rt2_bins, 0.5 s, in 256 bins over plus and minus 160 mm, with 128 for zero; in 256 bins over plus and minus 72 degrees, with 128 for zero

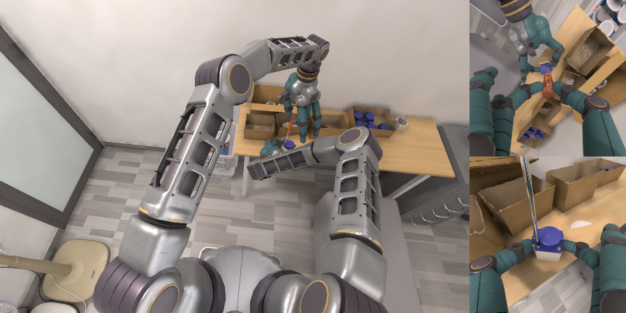R 803 -197 35, 72 -48 -50, -54 -84 2, 57, tips 0 -45 223, 37 135 229, 0 40 224, -37 125 232. L 805 -173 293, -3 1 -100, 80 59 -2, 19, tips 0 26 231, 37 -124 233, 0 -21 233, -37 -124 232. Camera 45 6 1166, 51 6 -86, 12 -99 0

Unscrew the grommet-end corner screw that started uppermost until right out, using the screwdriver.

0 128 128 128 128 128 128 201 128 128 128 128 128 128 128 128 128 128 128 128 128 128 128 128 129 151 250 128 128 128 128 128 128 128 128 128 128 128 128
